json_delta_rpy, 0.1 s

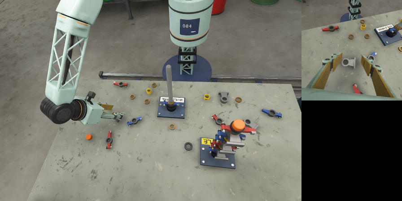R 772 -382 66, -45 26 -86, 48 88 1, 83. Camera 1156 -19 837, -51 -19 -84, -14 98 -14

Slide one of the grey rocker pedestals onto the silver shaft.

{"arm": {"position": {"x": 0.8, "y": -3.1, "z": -1.7}, "rotation": {"roll": 0.0, "pitch": -0.2, "yaw": 0.7}}}
